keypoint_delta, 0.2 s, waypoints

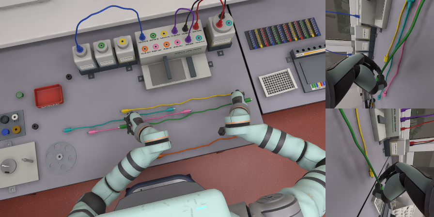R 298 1023 299, 57 81 15, -23 -2 97, 0, tips 15 31 90, 16 47 91, 6 38 54. L -125 1020 205, -57 82 -11, 22 2 -98, 0, tips 15 -32 91, 16 -47 92, 5 -37 54. Base. Camera 1801, 0 97 26, 100 0 0

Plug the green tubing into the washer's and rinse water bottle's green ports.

R500477517462521505463518505t501504498i501496498m500500500 L468471510531521520530518520t500496498i501506497m500500500 B500500500
